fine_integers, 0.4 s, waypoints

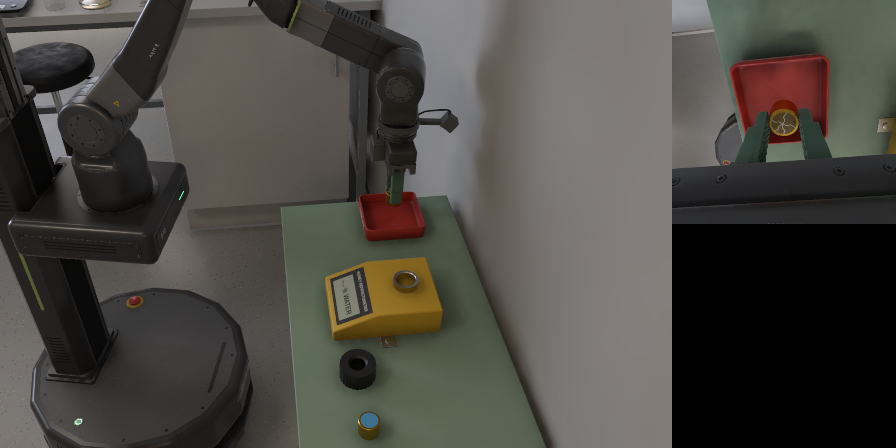R 636 -86 914, 0 0 -100, 21 -98 0, 29. Camera 642 -1080 1648, -9 77 -63, 99 11 0
63604,-8613,91421,-31215,-3336,59,2881

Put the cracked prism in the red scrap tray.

63604,-8615,88421,-31243,-3344,72,2290
